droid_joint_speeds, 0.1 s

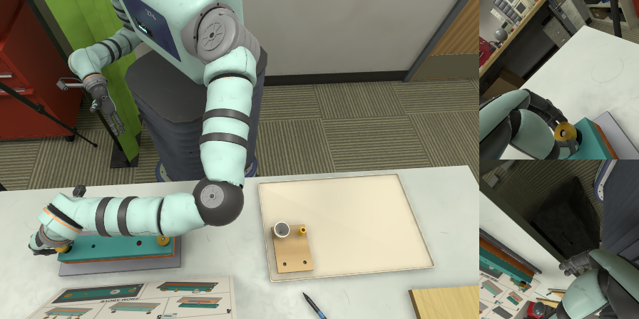R joints -9 18 -21 134 -138 75 -52, 307 -19 133, 43 87 25, -21 36 -91, 81, tips 13 -10 103, 18 89 104, 3 90 105. L joints 64 56 -64 93 75 -55 39, 577 178 88, -2 1 -100, -86 51 2, 22, tips 14 -22 104, 18 -57 105, 3 -57 105. Torso joints 219. Base. Camera 417 578 792, -38 -33 -87, -69 72 3

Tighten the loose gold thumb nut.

[0.01, 0.00, 0.00, 0.00, 0.00, 0.00, 0.00, 0.00, 0.000, 0.000, 0.000, 0.000, 0.000, 0.000, 0.000, 0.000, 0.000, 0.01, -0.29, 0.33, -0.93, 2.35, -0.65, -3.56, 0.91, 0.000, 0.000, 0.000, 0.005, -0.018, 0.003, -0.003, -0.009, 0.006, 0.000, 0.000, 0.000, 0.00]
